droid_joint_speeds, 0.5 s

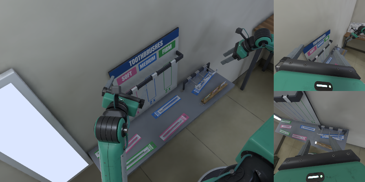R joints 15 60 -8 126 -110 71 15, 535 -312 315, 53 42 -74, 45 -88 -17, 66. L joints 45 56 2 120 -84 71 -19, 535 297 622, 63 -73 -26, -77 -57 -28, 110. Torso joints 755. Base. Camera 96 508 1217, 53 -29 -80, -61 -78 -13

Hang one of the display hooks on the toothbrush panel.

[0.24, -0.36, -0.59, -0.30, -0.80, 0.33, 0.47, 0.40, 0.00, 0.00, 0.00, 0.00, 0.00, 0.00, 0.00, 0.00, 0.000, 0.000, 0.000, 0.000]
